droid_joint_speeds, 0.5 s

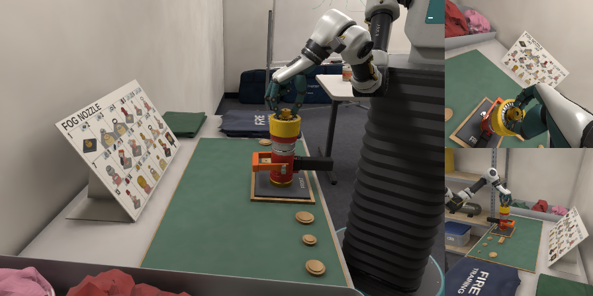R joints 32 -7 91 -38 -99 44, 535 -268 249, 0 0 -100, 56 -83 0, 28, tips 15 25 125, 24 67 125, 6 68 125, -10 42 56, -22 42 51. Torso joints 447. Base. Camera 1241 59 490, -72 -55 -42, -60 80 -2

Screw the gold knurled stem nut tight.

[-0.15, 0.60, 0.44, 1.72, 0.07, -1.43, 0.69, 0.000, 0.000, 0.000, 0.000, 0.003, 0.002, 0.000, 0.000, 0.000, 0.000, 0.001, 0.011, 0.003, -0.006, 0.012, 0.000, 0.000, 0.000, 0.000]
